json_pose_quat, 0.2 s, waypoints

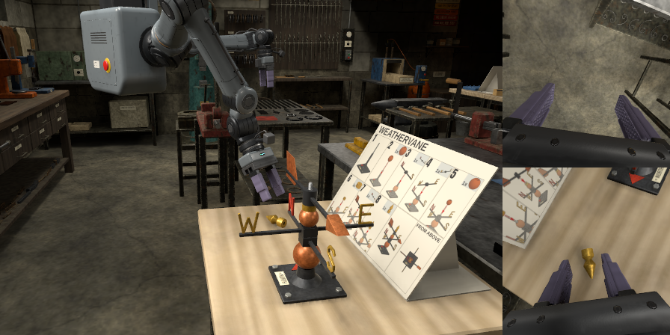R 83 -666 88, 5 -56 -83, -100 -10 0, 47. L 662 -28 295, 3 -7 -100, -42 -91 5, 94. Base. Camera -629 -1384 480, 63 71 -30, 75 -66 1
{"right": {"position": [0.083, -0.666, 0.088], "rotation": [0.196, 0.708, -0.643, 0.216], "gripper": 0.047}, "left": {"position": [0.662, -0.028, 0.295], "rotation": [0.031, 0.976, -0.214, 0.020], "gripper": 0.094}, "base": [0.000, 0.000, 0.000]}

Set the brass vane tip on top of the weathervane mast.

{"right": {"position": [0.082, -0.665, 0.081], "rotation": [0.199, 0.711, -0.638, 0.222]}}
